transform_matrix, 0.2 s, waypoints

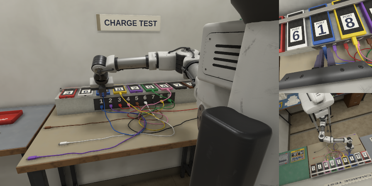R 870 147 118, 58 -10 -81, -16 -99 1, 11. Base. Camera 54 271 410, 87 -36 -33, -38 -92 0
matrix: 0.803 -0.157 0.575 0.870 -0.125 -0.988 -0.096 0.147 0.583 0.005 -0.812 0.118; gripper: 0.011
base: 0.000 0.000 0.000

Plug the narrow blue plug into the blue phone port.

matrix: 0.802 -0.166 0.573 0.883 -0.137 -0.986 -0.094 0.144 0.581 -0.003 -0.814 0.118; gripper: 0.000
